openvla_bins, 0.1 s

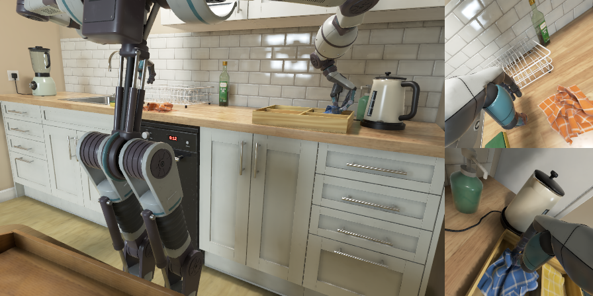R 555 -186 1342, -6 96 26, 87 18 -45, 0, tips 22 40 153, 31 59 154, 6 59 153. L -443 -393 1678, -3 97 25, -47 21 -86, 45, tips 22 -25 153, 30 -91 154, 5 -91 155. Base. Camera 1128, 3 -97 -25

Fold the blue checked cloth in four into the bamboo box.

130 129 128 128 128 128 0 128 128 128 128 128 128 128 128 128 128 128 128 128 128 128 98 128 128 128 128 128 128 128 128 128 128 128 128
